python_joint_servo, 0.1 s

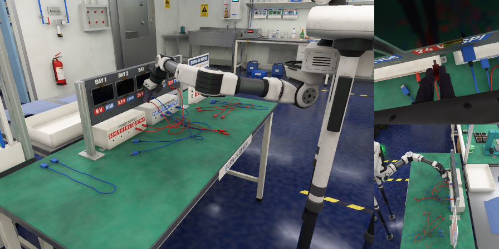R joints -44 100 91 82 -81 -66 -38, 940 19 173, 51 -4 -86, -6 -100 1, 11. Torso joints 613. Base. Camera 165 1074 587, 42 -82 -39, -89 -46 -1
arm.servo_j([-0.767, 1.740, 1.580, 1.426, -1.422, -1.145, -0.670])
arm.gripper.move(0.011)
torso.move(0.613)
base.move(0.000, 0.000, 0.000)

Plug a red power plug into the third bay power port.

arm.servo_j([-0.747, 1.738, 1.580, 1.392, -1.429, -1.151, -0.641])
arm.gripper.move(0.000)
